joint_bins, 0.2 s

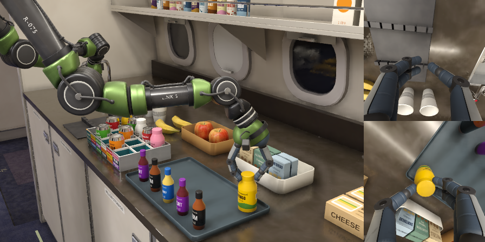R joints 35 22 72 -14 -56 -158, 549 -579 107, 0 0 -100, -59 81 0, 28, tips 0 -22 144, 12 23 146, -12 23 146. L joints 9 27 68 -38 -82 -107, 637 372 127, 0 0 -100, 16 99 0, 12, tips 0 15 145, 12 -14 147, -12 -14 146. Torso joints 836. Base. Camera -192 -1174 579, 62 72 -32, 76 -65 -1

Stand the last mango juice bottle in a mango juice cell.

128 128 137 129 119 126 26 128 129 128 128 127 128 128 127 128 128 128 128 128 128 128 24 128 128 128 128 128 128 128 128 128 128 128 128 128
